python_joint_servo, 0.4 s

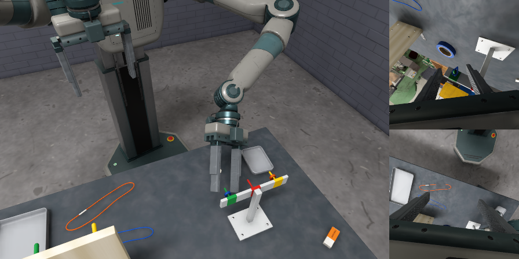R joints 116 47 -90 120 -65 97 -105, 476 -217 383, 0 0 -100, 0 100 0, 128. L joints 86 22 -108 95 -154 36 -63, 772 -52 152, 66 -50 -56, 14 81 -56, 64. Torso joints 783. Camera 1052 -327 762, -59 38 -71, 54 84 0
right.servo_j([2.030, 0.817, -1.575, 2.095, -1.133, 1.694, -1.835])
right.gripper.move(0.128)
left.servo_j([1.499, 0.392, -1.877, 1.653, -2.686, 0.628, -1.091])
left.gripper.move(0.064)
torso.move(0.783)

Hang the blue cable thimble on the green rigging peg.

right.servo_j([2.031, 0.817, -1.574, 2.094, -1.131, 1.696, -1.836])
left.servo_j([1.583, 0.541, -1.877, 1.930, -2.676, 0.743, -1.058])
left.gripper.move(0.070)
torso.move(0.782)
